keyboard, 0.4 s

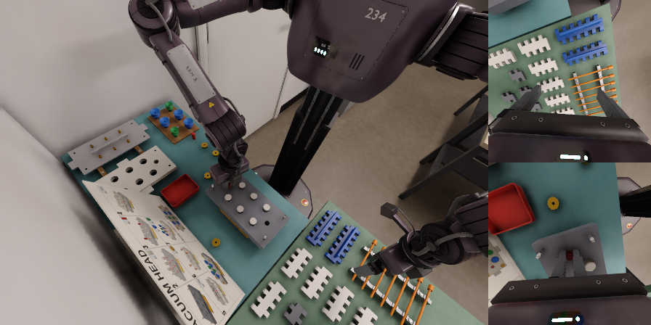R 9 657 349, 0 100 0, 84 0 54, 12. L 385 558 99, 0 100 0, 92 0 39, 110. Base. Camera 740, 8 83 55, 100 -9 0

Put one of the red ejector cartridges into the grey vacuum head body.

R> z12
